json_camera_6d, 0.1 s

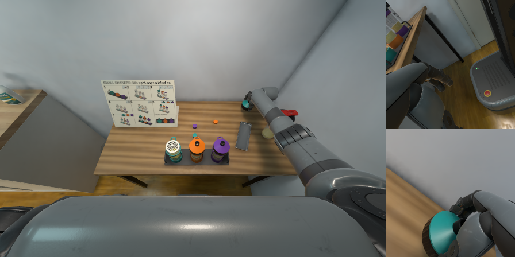R 379 -165 887, 1 53 85, 3 -85 53, 69, tips 16 2 124, 27 89 125, 6 87 124, -13 42 58. L -362 401 669, 0 53 85, -97 21 -13, 89, tips 17 6 124, 28 -99 125, 6 -100 125, -13 -40 66. Base. Head 0 58. Camera 1541, 0 -53 -85
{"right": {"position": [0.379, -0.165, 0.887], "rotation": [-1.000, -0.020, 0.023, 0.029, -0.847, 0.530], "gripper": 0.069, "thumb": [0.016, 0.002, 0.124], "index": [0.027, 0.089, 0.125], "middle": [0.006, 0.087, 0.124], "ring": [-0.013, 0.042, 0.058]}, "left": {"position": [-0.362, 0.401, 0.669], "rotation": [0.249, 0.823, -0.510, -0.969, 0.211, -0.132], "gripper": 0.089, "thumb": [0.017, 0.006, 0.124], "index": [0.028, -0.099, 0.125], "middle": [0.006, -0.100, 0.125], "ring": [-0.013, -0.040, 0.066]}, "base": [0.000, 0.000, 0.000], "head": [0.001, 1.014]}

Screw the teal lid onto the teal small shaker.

{"right": {"position": [0.379, -0.176, 0.870], "rotation": [-1.000, -0.021, 0.022, 0.029, -0.847, 0.530], "gripper": 0.055, "thumb": [0.018, 0.031, 0.122], "index": [0.026, 0.076, 0.125], "middle": [0.006, 0.072, 0.122], "ring": [-0.013, 0.042, 0.057]}, "left": {"position": [-0.362, 0.390, 0.652], "rotation": [0.248, 0.823, -0.510, -0.969, 0.211, -0.131], "gripper": 0.089, "thumb": [0.017, 0.007, 0.124], "index": [0.029, -0.099, 0.125], "middle": [0.006, -0.100, 0.125], "ring": [-0.013, -0.040, 0.066]}, "base": [0.000, 0.000, 0.000], "head": [0.000, 1.013]}
